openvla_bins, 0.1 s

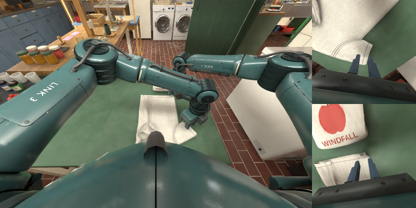R 97 -63 613, -6 57 82, 100 4 5, 24. L 156 95 477, 3 64 77, 84 -43 32, 24. Base. Head 0 50. Camera 474, 0 -64 -77

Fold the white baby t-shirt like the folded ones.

128 132 131 126 130 126 57 128 132 132 127 128 130 55 128 128 128 128 128
